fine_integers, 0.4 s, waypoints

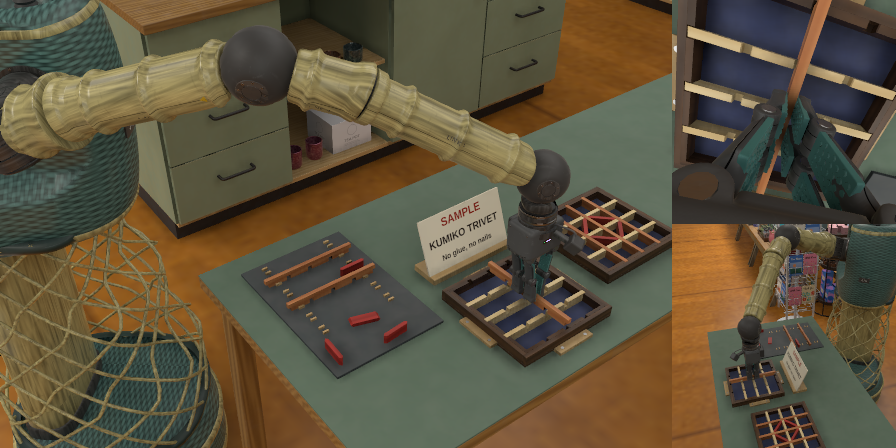R 986 -316 53, 1 0 -100, -78 -62 -1, 7. Base. Camera 747 -1398 982, -7 80 -59, 100 7 -3
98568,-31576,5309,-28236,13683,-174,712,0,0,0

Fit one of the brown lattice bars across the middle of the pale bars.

98521,-31587,3990,-28241,13679,-178,12,-8,0,-5
